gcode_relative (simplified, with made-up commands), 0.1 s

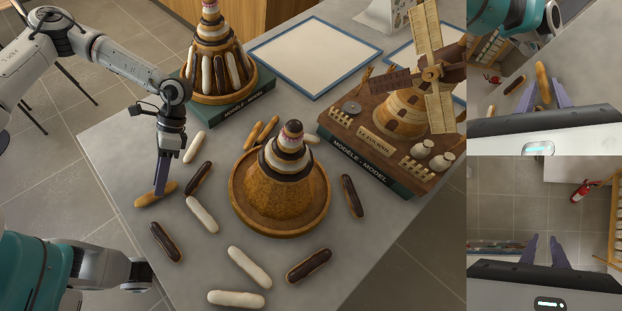R 503 -364 314, 13 -22 -97, -87 -50 0, 32. L 300 281 29, -34 -54 -77, -28 84 -47, 40. Base. Camera 514 -5 608, -1 54 -84, 100 -5 -5

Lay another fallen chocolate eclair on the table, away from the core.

G4 P0
